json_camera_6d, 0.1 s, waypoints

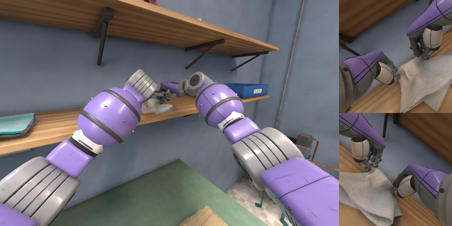R -38 -57 632, -41 61 68, -55 -76 35, 0, tips 16 45 122, 21 59 125, 4 59 124, -12 55 122. L -132 -43 579, -23 58 78, 24 81 -54, 0, tips 17 -46 122, 20 -60 126, 4 -50 122, -12 -50 121. Base. Head -8 15. Camera 637, 0 -97 -26
{"right": {"position": [-0.038, -0.057, 0.632], "rotation": [-0.728, 0.225, -0.648, -0.549, -0.758, 0.353], "gripper": 0.000, "thumb": [0.016, 0.045, 0.122], "index": [0.021, 0.059, 0.125], "middle": [0.004, 0.059, 0.124], "ring": [-0.012, 0.055, 0.122]}, "left": {"position": [-0.132, -0.043, 0.579], "rotation": [0.944, -0.059, 0.324, 0.235, 0.810, -0.538], "gripper": 0.000, "thumb": [0.017, -0.046, 0.122], "index": [0.020, -0.060, 0.126], "middle": [0.004, -0.050, 0.122], "ring": [-0.012, -0.050, 0.121]}, "base": [0.000, 0.000, 0.000], "head": [-0.141, 0.262]}

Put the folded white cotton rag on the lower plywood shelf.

{"right": {"position": [-0.042, -0.059, 0.639], "rotation": [-0.730, 0.226, -0.645, -0.547, -0.759, 0.352], "gripper": 0.000, "thumb": [0.018, 0.059, 0.116], "index": [0.020, 0.046, 0.120], "middle": [0.004, 0.055, 0.123], "ring": [-0.012, 0.055, 0.122]}, "left": {"position": [-0.136, -0.045, 0.586], "rotation": [0.944, -0.060, 0.323, 0.235, 0.811, -0.535], "gripper": 0.000, "thumb": [0.018, -0.060, 0.116], "index": [0.020, -0.046, 0.121], "middle": [0.004, -0.049, 0.122], "ring": [-0.012, -0.050, 0.121]}, "base": [0.000, 0.000, 0.000], "head": [-0.133, 0.260]}
